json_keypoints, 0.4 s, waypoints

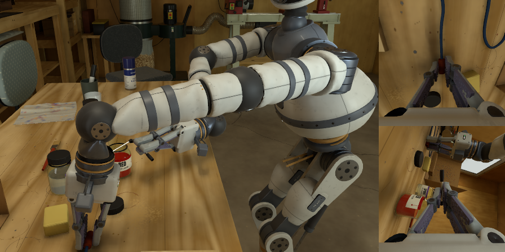R 488 258 845, 81 59 2, -18 21 96, 4. L 583 469 772, 17 0 -98, 98 -1 17, 14. Camera 435 975 1209, -7 -91 -40, -100 7 0
{"right": {"points": [391.1, 187.8, 841.8, 490.4, 255.6, 833.3, 486.1, 260.6, 856.2]}, "left": {"points": [562.3, 469.0, 889.8, 599.9, 468.8, 774.6, 566.6, 469.0, 768.7]}}

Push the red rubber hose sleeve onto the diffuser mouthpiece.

{"right": {"points": [391.4, 187.9, 842.1, 490.5, 255.9, 834.8, 486.9, 260.2, 854.5]}, "left": {"points": [561.2, 468.7, 904.0, 591.1, 469.0, 787.3, 571.4, 469.0, 784.0]}}
